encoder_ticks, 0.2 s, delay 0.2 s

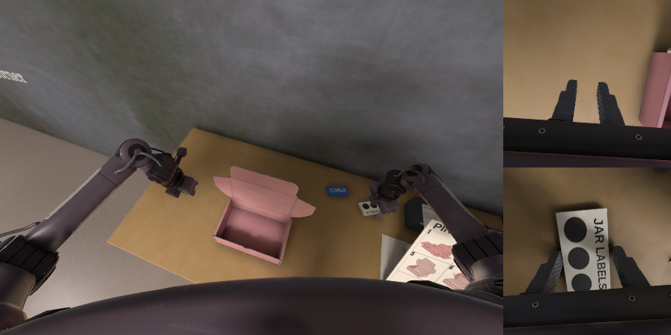R joints 20 46 -24 50 -56 -39 -39, 438 -531 18, 1 -17 -99, -100 -6 0, 62. L joints 32 39 -43 90 -76 -43 -90, 495 198 142, 19 -7 -98, -39 -92 0, 24. Torso joints 923. Base. Camera 128 -6 802, 57 -4 -82, -7 -100 0
2277,2575,1777,2615,1415,1601,1606,62,2410,2493,1564,3077,1180,1562,1025,24,923,0,0,2048

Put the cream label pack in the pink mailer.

2280,2573,1776,2610,1415,1601,1604,56,2410,2493,1564,3077,1180,1562,1025,24,923,0,0,2048
